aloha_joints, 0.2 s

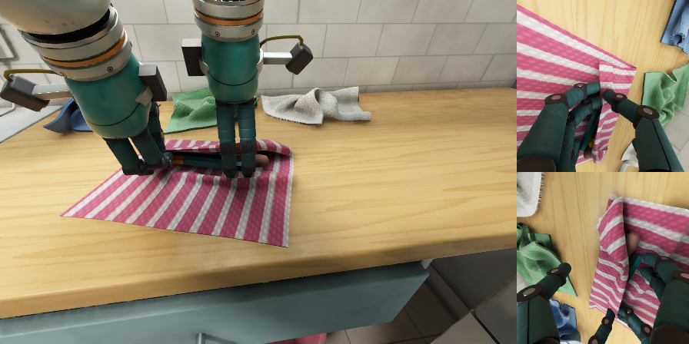R joints 85 38 -75 104 60 -84 -93, 493 -40 920, 40 -2 -92, -92 4 -40, 102, tips 0 -56 146, 12 64 144, -12 63 145. L joints 104 44 -105 114 -122 62 104, 480 69 908, 49 -2 -87, 87 -2 49, 0, tips 0 9 145, 12 -12 147, -12 -5 147. Torso joints 485. Base. Head -11 35. Camera 195 -17 1059, 80 -16 -57, -19 -98 0
[1.821, 0.766, -1.838, 1.993, -2.132, 1.076, 1.814, 0.00, 0.000, 0.009, 0.145, 0.012, -0.012, 0.147, -0.012, -0.005, 0.147, 1.478, 0.660, -1.314, 1.811, 1.041, -1.470, -1.617, 0.81, 0.000, -0.056, 0.146, 0.012, 0.064, 0.144, -0.012, 0.063, 0.145, 0.485, 0.000, 0.000, 0.000, -0.193, 0.609]

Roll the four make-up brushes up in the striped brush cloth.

[1.823, 0.767, -1.838, 1.994, -2.132, 1.078, 1.814, 0.00, 0.000, 0.009, 0.145, 0.012, -0.012, 0.147, -0.012, -0.003, 0.146, 1.483, 0.667, -1.298, 1.786, 1.089, -1.462, -1.661, 0.86, 0.000, -0.056, 0.145, 0.012, 0.068, 0.144, -0.012, 0.070, 0.144, 0.485, 0.000, 0.000, 0.000, -0.193, 0.609]
